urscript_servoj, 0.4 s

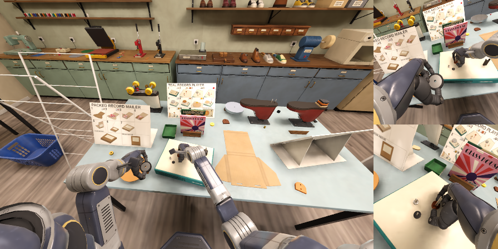R joints -28 25 -3 69 2 -52 26, 537 90 63, -3 31 -95, 99 17 2, 14, tips 18 26 107, 18 67 108, 6 45 62, -10 43 56, -22 42 51. L joints 37 -2 -17 139 22 -99 10, 362 201 236, 8 -36 -93, -98 -21 0, 27, tips 16 -18 107, 16 -75 108, 6 -45 62, -10 -43 56, -22 -42 51. Torso joints 691. Base. Camera 115 8 737, 72 6 -69, 8 -100 0
servoj([-0.4890, 0.4367, -0.0451, 1.2095, 0.0416, -0.9142, 0.4570]) # right
rq_move(217) # right
set_thumb([0.018, 0.026, 0.107]) # right
set_index([0.018, 0.067, 0.108]) # right
set_middle([0.006, 0.045, 0.062]) # right
set_ring([-0.010, 0.043, 0.056]) # right
set_little([-0.022, 0.042, 0.051]) # right
servoj([0.6508, -0.0411, -0.2965, 2.4215, 0.3855, -1.7312, 0.1685]) # left
rq_move(184) # left
set_thumb([0.016, -0.018, 0.107]) # left
set_index([0.016, -0.075, 0.108]) # left
set_middle([0.006, -0.045, 0.062]) # left
set_ring([-0.010, -0.043, 0.056]) # left
set_little([-0.022, -0.042, 0.051]) # left
set_torso([0.691])
set_base([0.000, 0.000, 0.0000])

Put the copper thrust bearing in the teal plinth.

servoj([-0.4872, 0.4384, -0.0447, 1.2247, 0.0424, -0.9311, 0.4558]) # right
rq_move(210) # right
set_thumb([0.017, 0.025, 0.107]) # right
set_index([0.018, 0.069, 0.108]) # right
set_middle([0.006, 0.044, 0.066]) # right
set_ring([-0.010, 0.042, 0.058]) # right
set_little([-0.021, 0.040, 0.053]) # right
rq_move(225) # left
set_thumb([0.017, -0.027, 0.105]) # left
set_index([0.017, -0.067, 0.105]) # left
set_ring([-0.010, -0.043, 0.055]) # left
set_little([-0.021, -0.041, 0.052]) # left
